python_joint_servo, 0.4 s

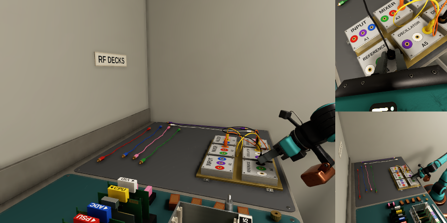R joints -19 -32 138 -46 46 -113, 461 15 55, 68 -31 -66, -40 -92 2, 21. Base. Camera 520 740 342, 35 -92 -19, -93 -35 -1
arm.servo_j([-0.330, -0.562, 2.401, -0.804, 0.798, -1.976])
arm.gripper.move(0.021)
base.move(0.000, 0.000, 0.000)

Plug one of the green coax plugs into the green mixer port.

arm.servo_j([-0.330, -0.559, 2.399, -0.803, 0.795, -1.976])
